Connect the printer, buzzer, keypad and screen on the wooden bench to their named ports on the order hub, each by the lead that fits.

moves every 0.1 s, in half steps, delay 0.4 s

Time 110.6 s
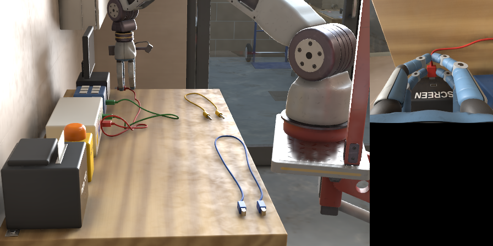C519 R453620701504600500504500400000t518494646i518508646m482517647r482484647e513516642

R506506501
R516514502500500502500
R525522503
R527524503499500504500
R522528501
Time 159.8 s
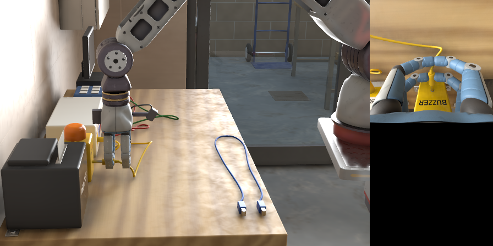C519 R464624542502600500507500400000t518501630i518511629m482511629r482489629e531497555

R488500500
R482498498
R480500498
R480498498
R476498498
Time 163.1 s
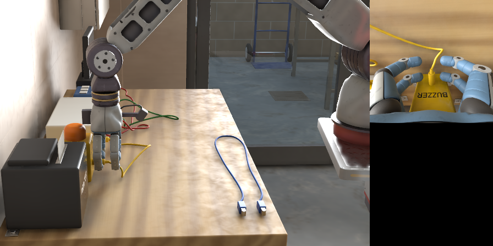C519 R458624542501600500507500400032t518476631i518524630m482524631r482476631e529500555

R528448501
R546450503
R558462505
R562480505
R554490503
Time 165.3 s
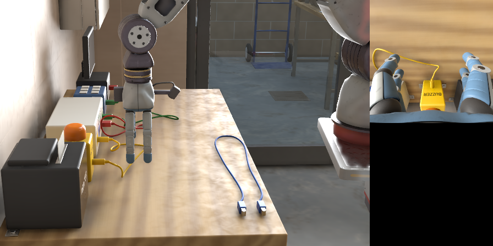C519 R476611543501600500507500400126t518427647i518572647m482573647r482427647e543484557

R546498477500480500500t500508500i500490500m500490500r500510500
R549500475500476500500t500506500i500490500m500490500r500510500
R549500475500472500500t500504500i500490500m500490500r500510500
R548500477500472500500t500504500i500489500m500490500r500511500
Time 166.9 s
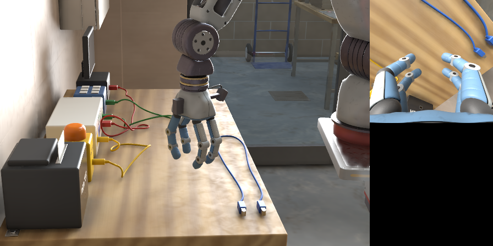C519 R506611528500600501566501425052t518460647i518529647m482532647r482469647e560474550

R535500475498468500500t500502500i500500499m500499500r500501500
R535500475500468500500t500504501i500503501m500503501
R535500475500468500500t500500501
R540500477500470500500
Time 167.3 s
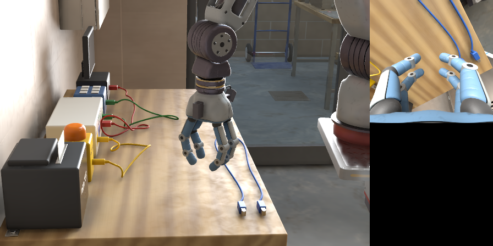C519 R514611522500600501584501445036t518471646i518523646m482524647r482476647e564472548

R542498477500470500500
R542500477500470498500i500501500
R542500477500470498500
R546502477500472500500
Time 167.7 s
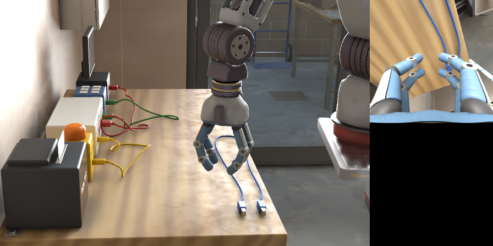C519 R521611518499600501593501464030t518476647i518522646m482522647r482477647e568470545

R548504477498472500500
R542512479498474500500
R534524485500478500500
R522530490500484500500
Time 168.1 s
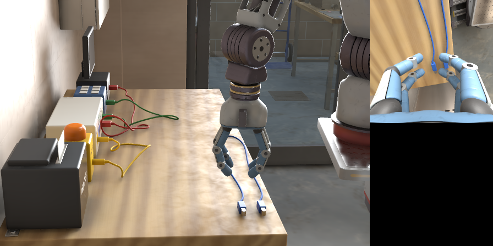C519 R531611512500600501599500488031t518476646i518524646m482523647r482476647e573469543

R510530496500490500500
R502522500
R498510500
hold
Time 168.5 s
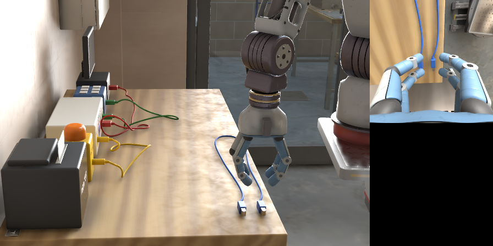C519 R539614508499600500600501506031t518476646i518524646m482523647r482476647e576469540

R500500500
hold
R500504500t500503500i500497500m500497500r500504500
R498510500500500498500t500504499i500494498m500493498r500507498
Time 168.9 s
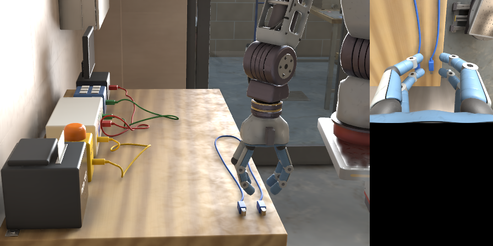C519 R540618508499600500600501509032t518476646i518524646m482523647r482476647e573471537

R498514498t500517494i500476491m500475490r500525490
R498514498500502498500t500501500i500499500m500499500r500501500
R500518500t500507498i500491497m500491497r500509497
R500526500t500493503i500510504m500512504r500488504
R502528500t500495502i500507503m500508503r500492503
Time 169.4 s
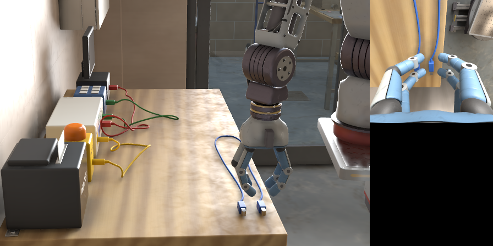C519 R540620508500600500600500509024t518480646i518519645m482519646r482482646e572472536

R500524500r500491503
R500516500
R500508500
hold
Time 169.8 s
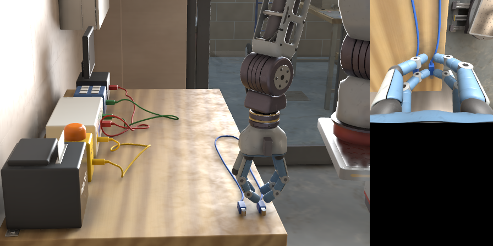C519 R540624508501600500600499508014t518484645i518514644m482514644r482486644e569474534

Rr500498500
Rt500503500i500497500m500497500r500503500
Rt500505500i500495500m500495500r500504500
hold
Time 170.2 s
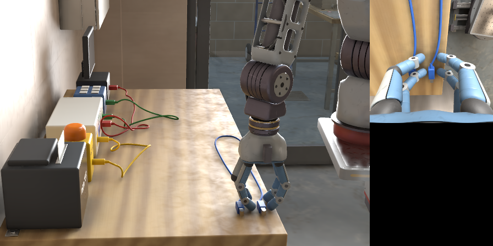C519 R540627508501600500600499508023t518480646i518519646m482519647r482481646e567476531

Rt500505500i500495500m500495500r500504500
Rt500505500i500495500m500495500r500504500
Rt500505500i500495500m500495500r500504500
Rt500505500i500495500m500499500r500499500
Rt500505500i500495500r500499500
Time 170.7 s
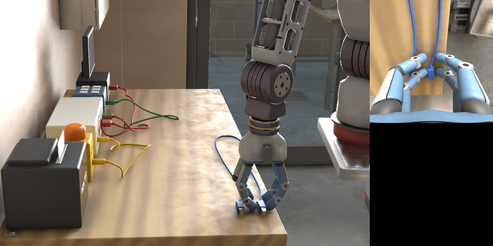C519 R540627508501600500600499508017t518484646i518516647m482517647r482484646e567476531

Rt500505500i500494500
Rt500505500i500494500
Rt500506500i500493500
Rt500508496i500488495m500490496r500510496
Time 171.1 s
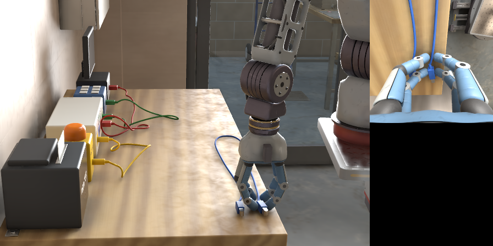C519 R540627508501600500600499508005t518490647i518511647m482513647r482485647e567476531

Rt500523486i500467480m500468483r500532484
Rt500536474i500452460m500454466r500546467
Rt500539470i500448453m500451459r500549460
Ri500448454m500452460r500548461
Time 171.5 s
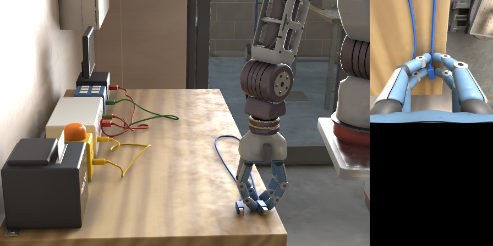C519 R540626508501600500600499508002t518493648i518510648m482513647r482484647e567476532

hold
hold
R500484500498504500500
R498464502498512500500
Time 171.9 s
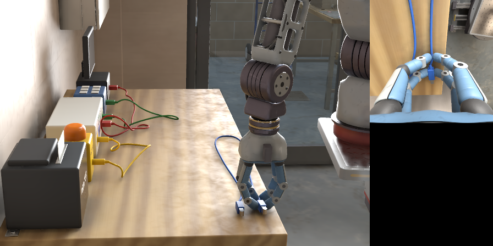C519 R540627508501600500600499508000t518494647i518510648m482510646r482487646e567476531

R490454506500526500500
R478458510500538500500
R468470517500544500500
R464482519500546500500
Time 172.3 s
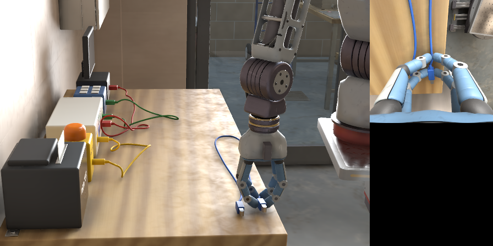C519 R540624508501600500600499506000t518494647i518510648m482510646r482487646e568476532

R464492519502548500500
R464496517502548500500
R464500515500546500500
R464500515500546500500
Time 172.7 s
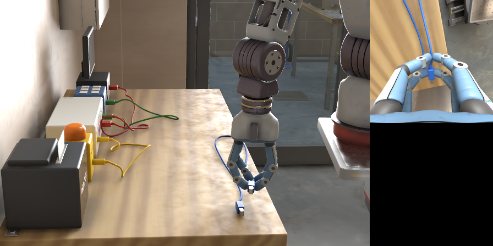C519 R535617511501600500597499478000t518494647i518510648m482510646r482487646e571471539

R466500515500548500500
R464502515500548500500
R464504515502546500500
R462506515502546500500
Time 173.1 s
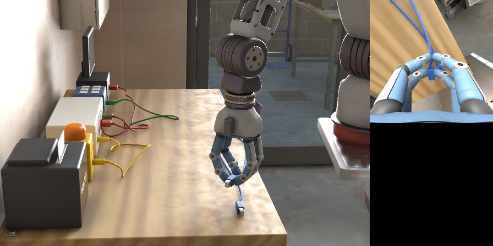C519 R527616514501600500584499445000t518494647i518510648m482510646r482487646e568472541

R460510513500546502500
R460520513500546502500
R472532509500542500500
R484542504500534500500
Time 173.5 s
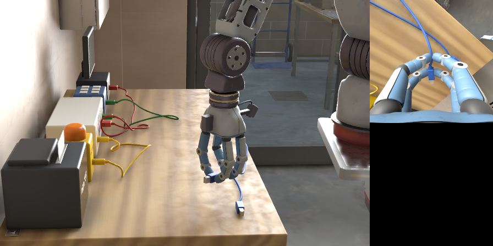C519 R520616517501600500560500420000t518494647i518510648m482510646r482487646e564473543

R494540500500520500500
R498530500t501537472i500449455m500453461r500548463
R500516500t501527481i500459470m500462474r500538475
Rt500505494i500485490m500487493r500515493
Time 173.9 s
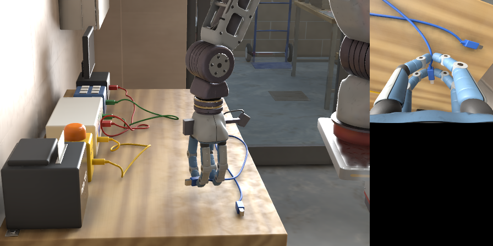C519 R513622520501600500531500405000t518494647i518510648m482510646r482487646e557477543

Rt500488499i500508498m500507500r500495500
Rt500486501i500512500m500510501r500493501
Rt501486502i500514501m500510501r500492501
Rt501494501i500508501m500509501r500492501
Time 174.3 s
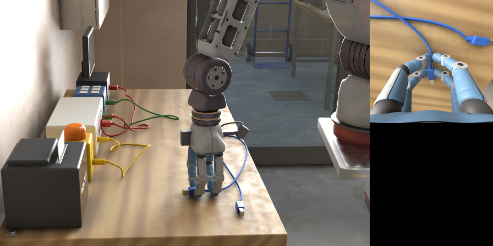C519 R512627520501600500525500403000t518493647i518509647m482510646r482487646e553481541

Rt500496501i500502501m500507501r500494501
R502500500t500496501i500502501m500507501r500493501
R500490500t500494500i500503500m500508500r500492501
R500480500500500498500t500494500i500504500
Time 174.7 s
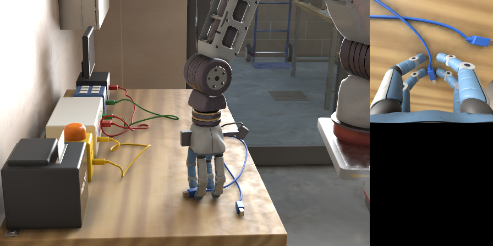C519 R512627520501600500525500403024t518480646i518520646m482519646r482481646e553481541

R500468500502500496500t500499500i500502500m500501500r500499500
R500464500502500494500t500502500m500497500r500503500
R500468500502500494500m500496500
R500478500502500494500
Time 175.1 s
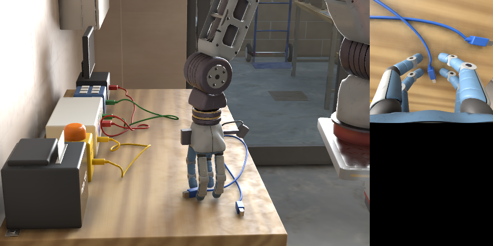C519 R512626520501600500525500403032t519475647i518523647m482527647r482473647e553481541

R500488500m500498500
hold
hold
hold
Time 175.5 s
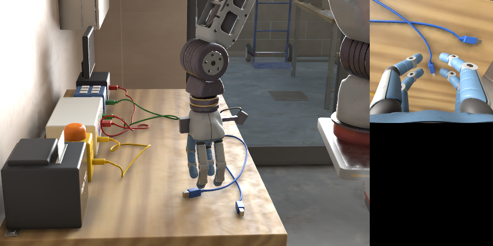C519 R512619520504600501525500403033t519475647i518524647m482526647r482475647e557478543

R502504494516492504500t500504500i500496500m500497500r500504500
R504508490532484505500t500506500i500494500m500495500r500506500
R504508488542480509500r500506500
R502508492544480511500t500505500i500494500m500495500r500506500
R502508488540480513500t500504500m500495500r500505500
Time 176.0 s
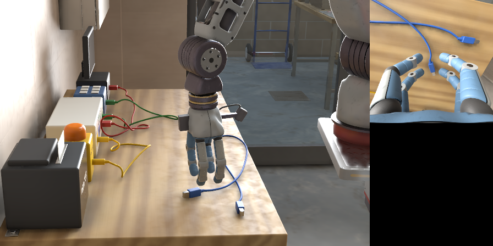C519 R512618520506600502525500403033t519476647i518524647m482524646r482475647e557477543

R502512490536482511500t500504499i500494498m500495499r500507498
R502518494522488508500t500515494i500479491m500480492r500521491
R500524498t500501500i500499500m500499500r500501500
R500524500i500505502r500494502
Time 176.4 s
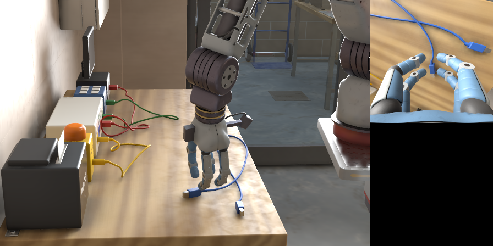C519 R513619519498596529537528411020t519482647i518518647m482519647r482482647e558481532

R500520500
R500512502504500502500t500497501
R498510504506500504500r500496502
R496510508506500502500r500496503
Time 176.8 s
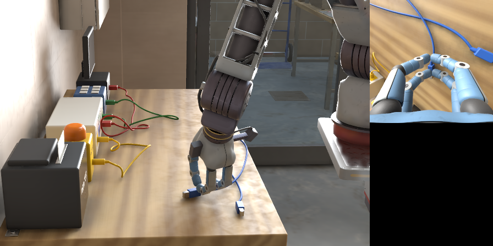C519 R513623518490589544542544421000t519492644i518506643m482508643r482494643e558487523

R496508510r500497503
R496506512
R496504510496500496500r500502501
R494504510492500494500r500503500
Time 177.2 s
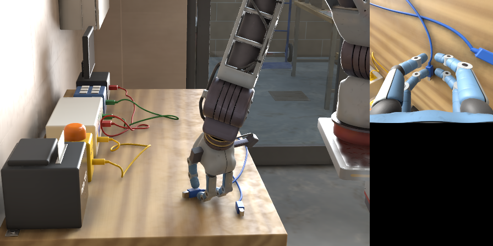C519 R513625518488588546541547422013t519485647i518515646m482515646r482486645e557488521

R494502512490502494500m500501501r500504499
R494502514484500490500r500505498
R494504512476500485500t500501500i500499501m500501501r500505499
R494504512472500483500t500503499i500496499m500498499r500508497
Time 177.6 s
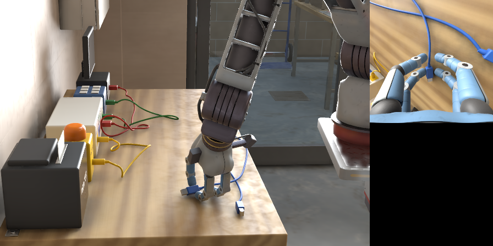C519 R512625520488587547542547422014t519485647i518515646m482514646r482481648e556489522

R494506512468500483500t500509496i500488495m500489496r500516494
R496510512458500483500t500501500i500499500m500501501r500503499
R496512512454498485500t500498501
R496508508470500493500t500496502i500506502m500503503r500504499
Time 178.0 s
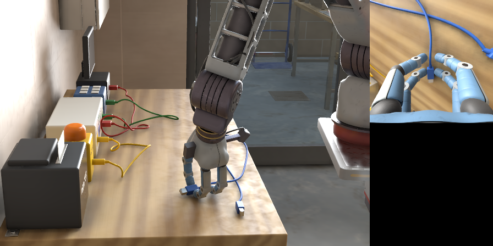C519 R511626522494593536544535417014t519485647i518515646m482513646r482483647e554486528

R498508504488500496500i500503501
Rm500501502
Rr500504500
hold
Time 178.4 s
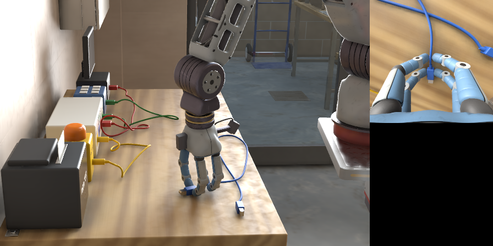C519 R510627523505600509547505412007t519488646i518511646m482513645r482484646e551483540

Rr500504500
R500508498t500502500i500498500r500501500
Rt500505500i500495500m500500501r500500501
Rt500505500i500495500m500501500r500499500
Rt500505500i500495500m500501500
Rt500505500i500495500
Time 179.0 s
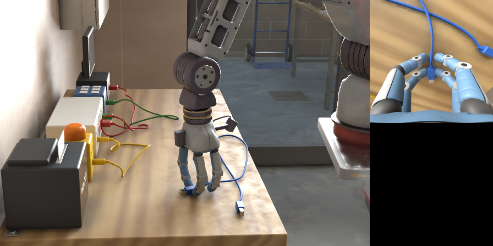C519 R510627524506600503547500412012t519486647i518514647m482514647r482485647e550482542

Rt500506500i500494500
Rt500506500i500493500r500499501
Rt500503499i500492499
Rt500517491i500476487m500481492r500519492
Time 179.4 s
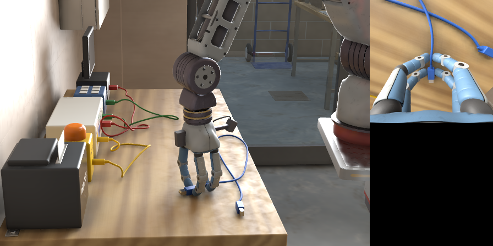C519 R510627523506600503547500412002t519492647i518509647m482514646r482484646e550483542

Rt500531479i500458469m500462476r500538477
R500504500t500540469i500449452m500452461r500549462
R500492500i500450453m500453462r500548463
R500476500t500537471i500451454m500453463r500547464
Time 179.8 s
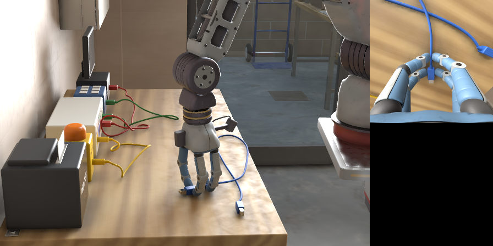C519 R510627523506600503547500412000t518492648i518508649m482514646r482484646e550483542

R498462500
R498458500
R500472500
hold
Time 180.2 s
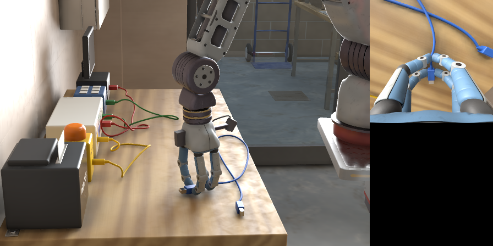C519 R510626523507600503547500412000t518496646i518506647m482512645r482487645e550483542

hold
hold
R492482514500502500500
R481464532500504500500
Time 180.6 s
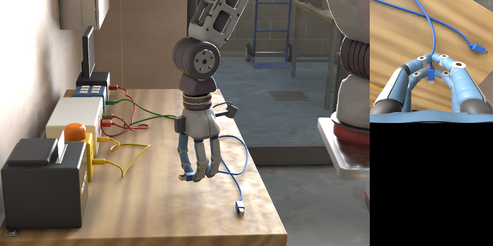C519 R510619523507600503547500412000t518496646i518506647m482512645r482487645e555478544

R467464561500508500500
R458478583500512498500
R454490597500514498500
R452496599502516500500
R454500599502516500500
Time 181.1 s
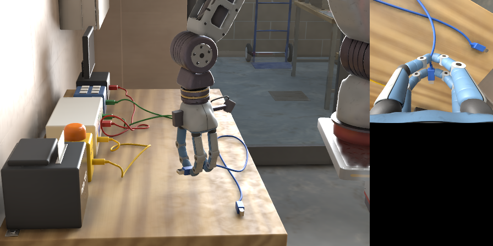C519 R509616525507600503546500411000t518496646i518506647m482512645r482487645e556477547

R454500597502516498500
R454502597502518498500
R452502597502518500500
R450504597502518500500
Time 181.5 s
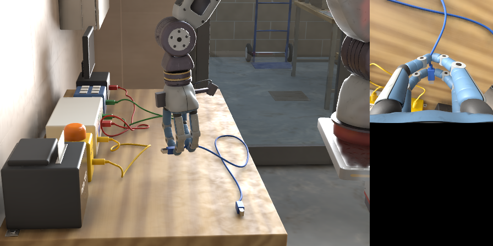C519 R499612546508600502537499407000t518496646i518506647m482512645r482487645e553476558

R448504595502516498500
R444510593500516498500
R440512585500514500500
R433520565502512500500
